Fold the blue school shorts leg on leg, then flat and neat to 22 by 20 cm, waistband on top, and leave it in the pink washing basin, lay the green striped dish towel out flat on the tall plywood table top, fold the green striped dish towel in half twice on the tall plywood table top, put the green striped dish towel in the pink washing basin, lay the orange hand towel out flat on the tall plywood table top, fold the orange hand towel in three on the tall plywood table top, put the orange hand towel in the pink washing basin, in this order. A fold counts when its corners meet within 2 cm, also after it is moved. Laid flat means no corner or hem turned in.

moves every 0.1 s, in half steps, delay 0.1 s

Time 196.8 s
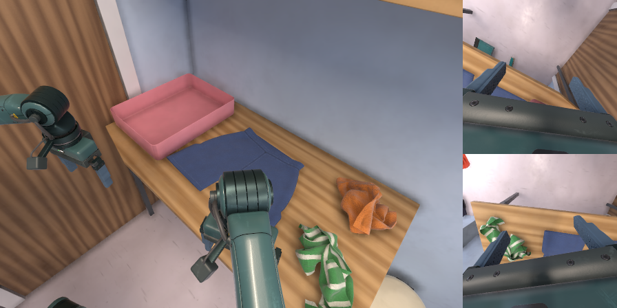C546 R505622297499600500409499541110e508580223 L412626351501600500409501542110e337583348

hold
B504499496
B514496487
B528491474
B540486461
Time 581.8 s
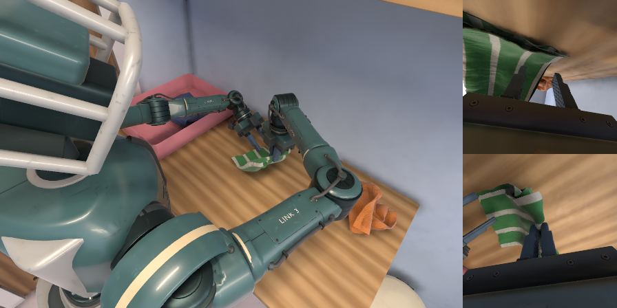C546 R539653393500600500549500413007e550595319 L536668421557558441572500569045e441623417

R500456500
R500456500
R500456500
R499462502
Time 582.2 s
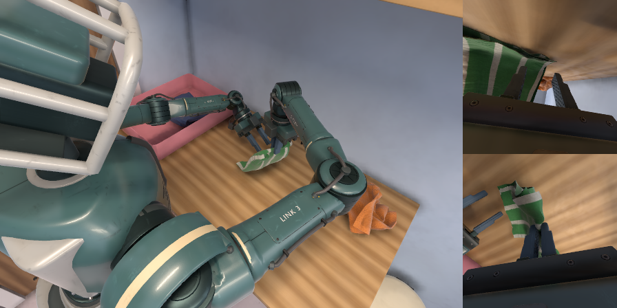C546 R540644393500600500549500413007e550590319 L536668421557558441572500569045e441623417

R497472501
R498486499
R500496500
hold
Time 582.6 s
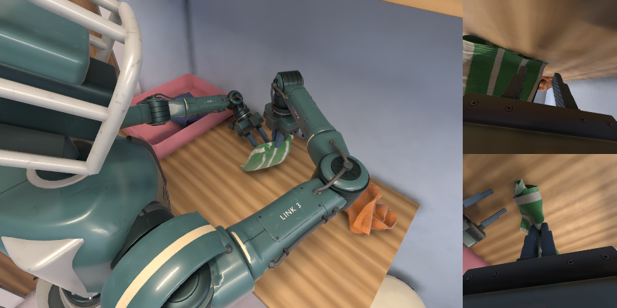C546 R539639393500600500549500413007e550589319 L536668421557558441572500569045e441623417

hold
hold
R499486502503500499500
R498472503
R495462504
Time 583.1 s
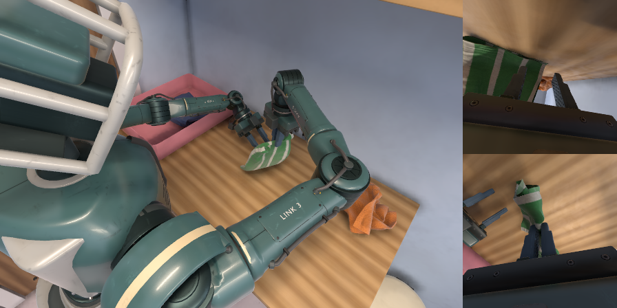C546 R539636394500600501549501413007e550587319 L536668421557558441572500569045e441623417

R494460506
R496462507
R497466505
R501480494
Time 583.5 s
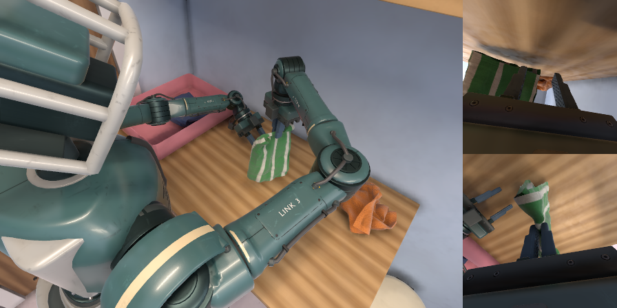C546 R538628395500600501549501413007e548583321 L536668421557558441572500569045e441623417

R505492487
R497498505
R486500527
R495500509
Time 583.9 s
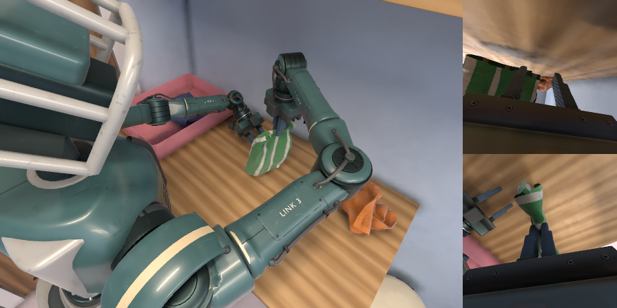C546 R537627396500600501549501413007e547583322 L536668421557558441572500569045e441623417

R512500479
R506500490
R489500519
R494500510
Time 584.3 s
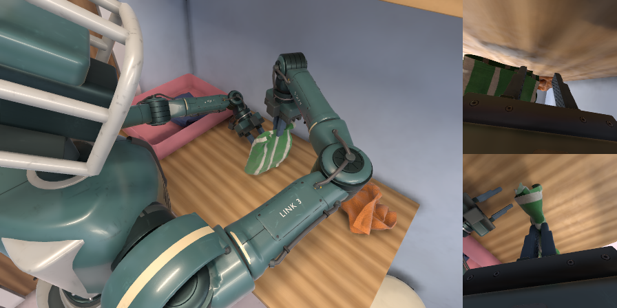C546 R537627396500600501549501413007e547583322 L536668421557558441572500569045e441623417

R512500479
R512500479
R497500505
R491500515
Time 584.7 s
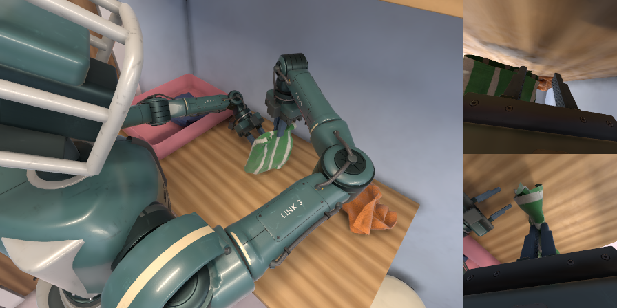C546 R538627394500600501549501413007e548583320 L536668421557558441572500569045e441623417

hold
hold
hold
hold
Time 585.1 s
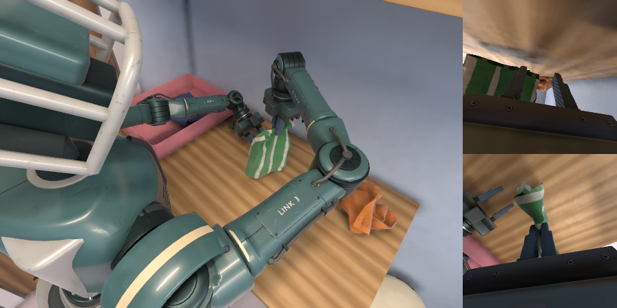C546 R538627395500600501549501413007e548583321 L536668421557558441572500569045e441623417

hold
hold
hold
hold
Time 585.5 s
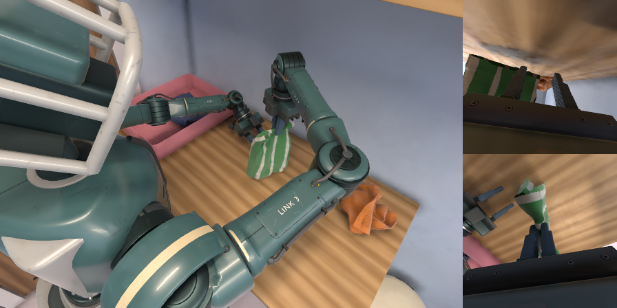C546 R538627395500600501549501413007e548583321 L536668421557558441572500569045e441623417

hold
hold
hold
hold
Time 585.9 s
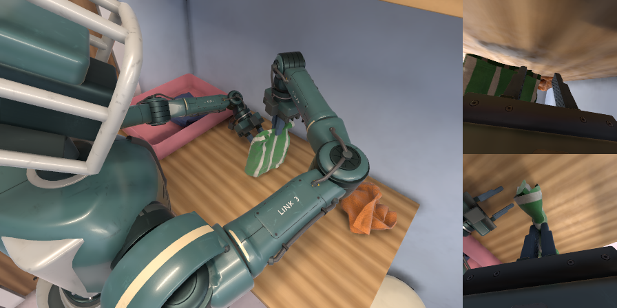C546 R538627395500600501549501413007e548583321 L536668421557558441572500569045e441623417

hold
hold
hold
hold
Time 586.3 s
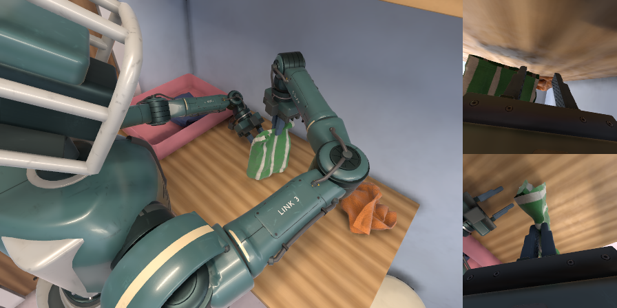C546 R538627395500600501549501413007e548583321 L536668421557558441572500569045e441623417

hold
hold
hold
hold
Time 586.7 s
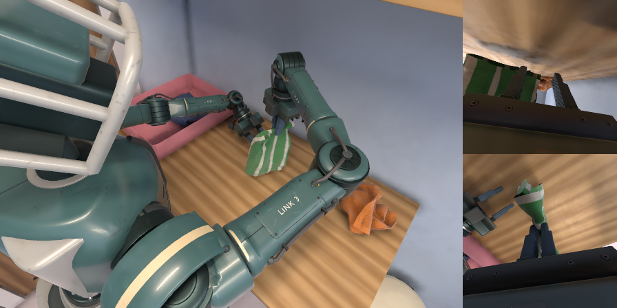C546 R538627395500600501549501413007e548583321 L536668421557558441572500569045e441623417

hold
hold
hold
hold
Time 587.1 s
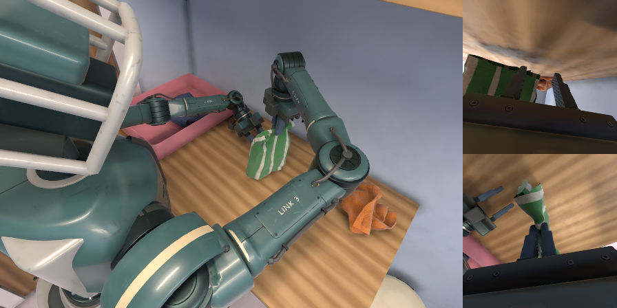C546 R538627395500600501549501413007e548583321 L536668421557558441572500569045e441623417

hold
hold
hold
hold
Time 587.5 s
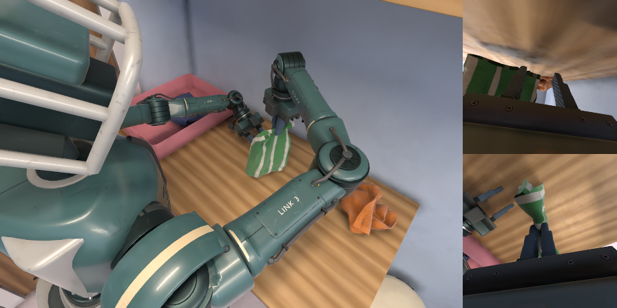C546 R538627395500600501549501413007e548583321 L536668421557558441572500569045e441623417

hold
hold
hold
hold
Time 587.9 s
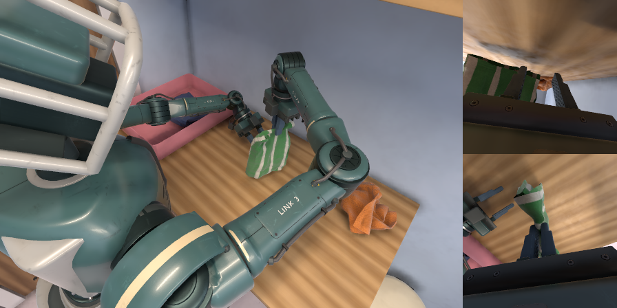C546 R538627395500600501549501413007e548583321 L536668421557558441572500569045e441623417

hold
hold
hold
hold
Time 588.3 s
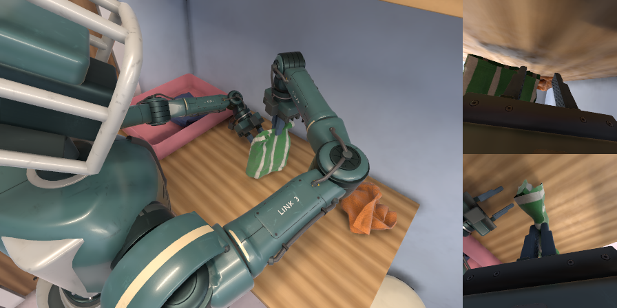C546 R538627395500600501549501413007e548583321 L536668421557558441572500569045e441623417

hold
R496498495
R492498493502498501500
R488496488
R485498486503498502500
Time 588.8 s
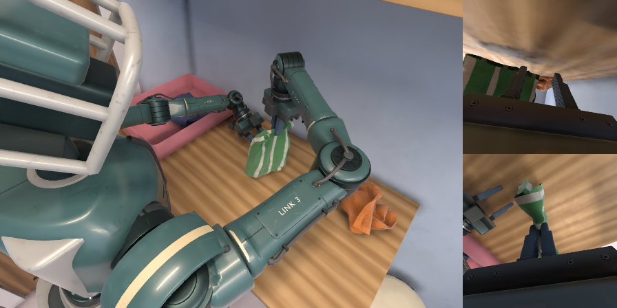C546 R537627394500600502550502413007e549583320 L536668421557558441572500569045e441623417

R480496483503496502500
R478496482502496504500
R475496480504494505500
R470496480506494506500
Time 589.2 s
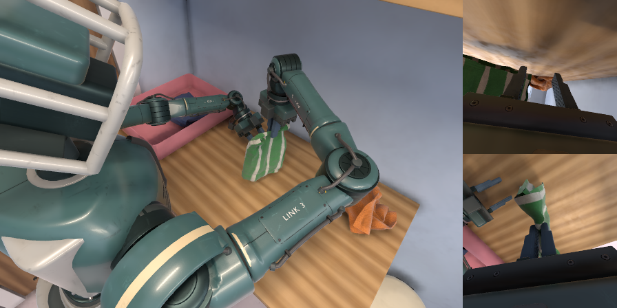C546 R533626391498600504552504415007e551583316 L536668421557558441572500569045e441623417

R467496478507494504500
R466496479507494504500
R464496483506492506500
R464496486506492506500
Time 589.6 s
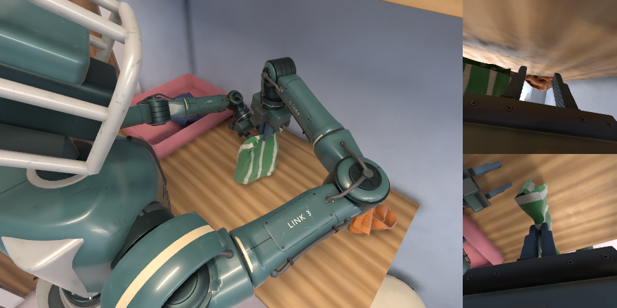C546 R526625386494599509556511418007e554584312 L536668421557558441572500569045e441623417

R466498491508492507500
R469498498508492507500
R469500505506492506500
R468502511506494506500
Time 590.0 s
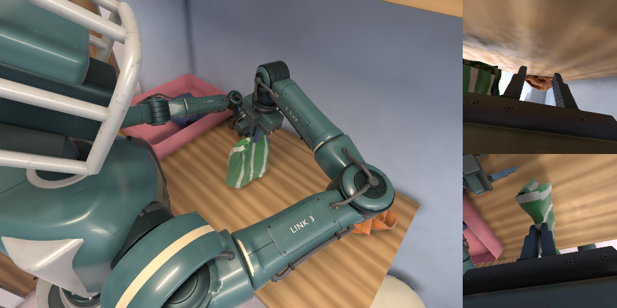C546 R519624385489598514560517422007e554586311 L536668421557558441572500569045e441623417

R463502520508496507500
R459502526508496507500
R454502531509496505500
R453504535507496504500
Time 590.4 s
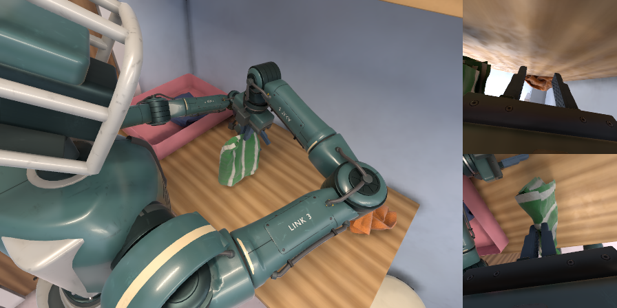C546 R510625390484597518561524425007e552587315 L536668421557558441572500569045e441623417

R453504535508494507500
R455506536508494507500
R458506531508496507500
R463506527506496506500
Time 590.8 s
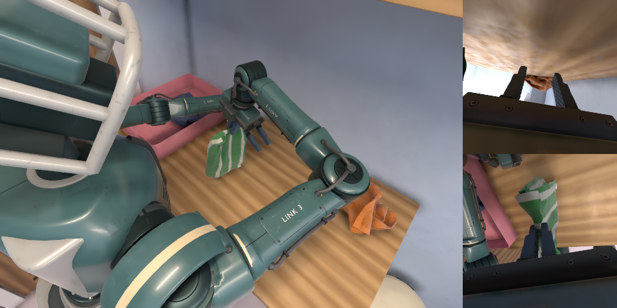C546 R501626397480595523563530429007e548589322 L536668421557558441572500569045e441623417

R479502515
R491500507
R500500500
hold
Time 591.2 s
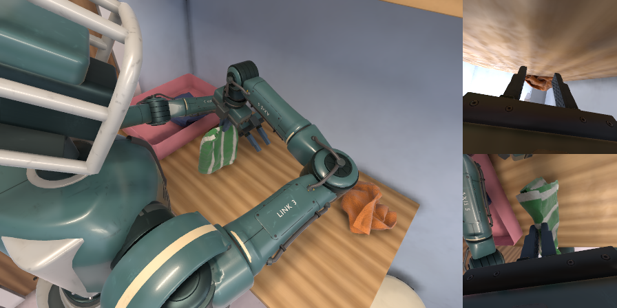C546 R497627400477594524563533430007e547590323 L536668421557558441572500569045e441623417

hold
hold
hold
hold
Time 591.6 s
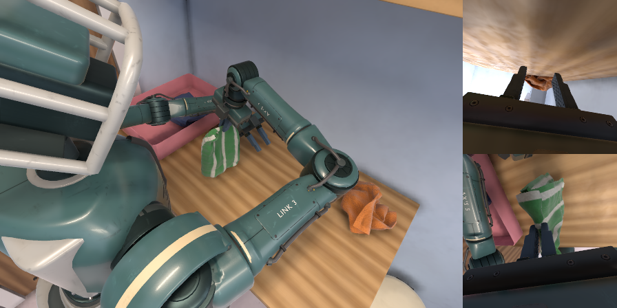C546 R497627400477594524563533430007e547590323 L536668421557558441572500569045e441623417

R499500502502500501500
R491504504503498502500
R484508507507496504500
R487518499508494507500
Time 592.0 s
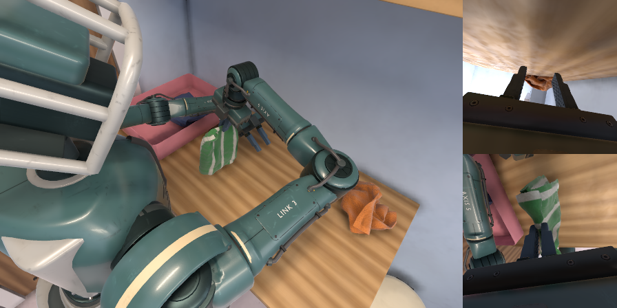C546 R496627400476594526564535431007e547591323 L536668421557558441572500569045e441623417

R496526491508494507500
R508528484506494506500
R514524480504496505500
R522516476502498504500
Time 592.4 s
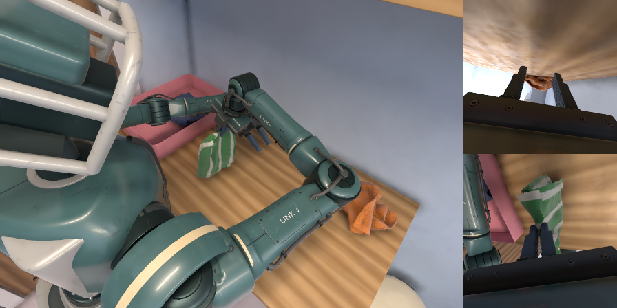C546 R495632398471591529565541436007e550596318 L536668421557558441572500569045e441623417

R528508473
R533504468502500501500
R534502467
R534504467
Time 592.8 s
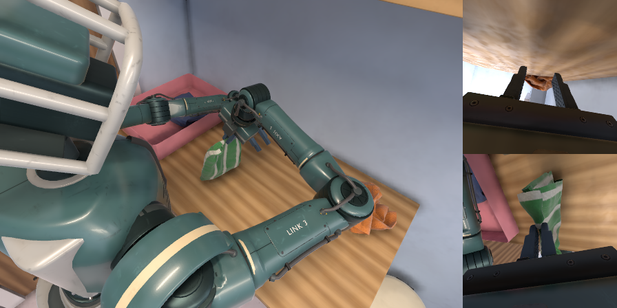C546 R501634392470590530564543436007e555598310 L536668421557558441572500569045e441623417

R534504467
R533506468501498503500
R532508470
R530512469501500503500
